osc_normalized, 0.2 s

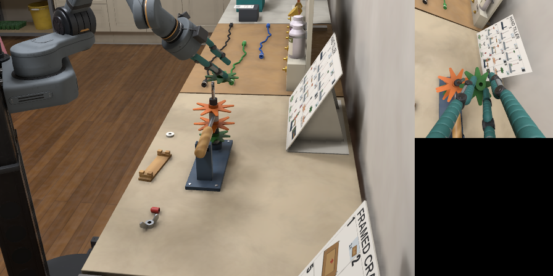R 555 -196 284, 72 17 -67, 65 15 74, 36. Base. Camera 43 -1511 792, 29 84 -46, 94 -35 -4

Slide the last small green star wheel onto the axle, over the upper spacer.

[-0.051, 0.101, -0.017, 0.000, 0.000, 0.000, 0.52, 0.000, 0.000, 0.000]
